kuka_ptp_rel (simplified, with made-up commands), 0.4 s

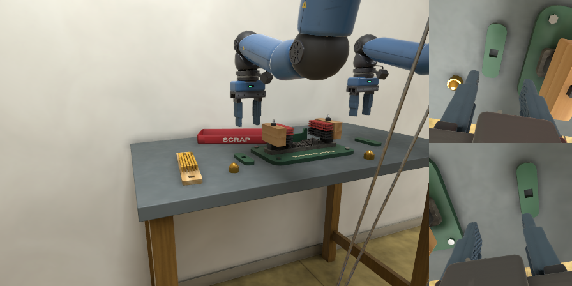R joints 4 6 99 0 -105 -4, 471 -246 941, 0 0 -100, -1 -100 0, 49. L joints -2 6 99 0 -105 2, 472 199 944, 1 0 -100, -1 -100 0, 49. Torso joints 812. Base. Camera -257 553 1083, 92 -31 -25, -33 -94 -3

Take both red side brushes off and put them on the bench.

R: PTP_REL {A1 -12.23, A2 1.22, A3 2.52, A4 0.06, A5 -3.70, A6 12.25}
R: GRIP(74.9)
L: PTP_REL {A1 -8.02, A2 1.56, A3 1.42, A4 -0.04, A5 -2.95, A6 8.01}
L: GRIP(74.9)
